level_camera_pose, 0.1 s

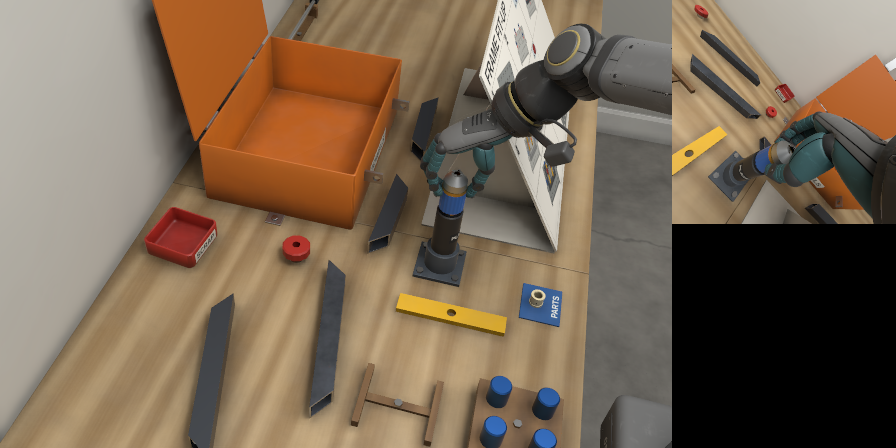R 162 603 658, 0 100 0, -98 0 20, 24, tips 13 21 104, 20 58 105, 5 57 105. Base. Camera 1608, 2 71 70, 100 -3 0
R540651414500600500402500520024t500500500i500500500m500500500 B500500500

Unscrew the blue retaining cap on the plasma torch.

R540651414500600500401500516024t499500500i500501500m500501500
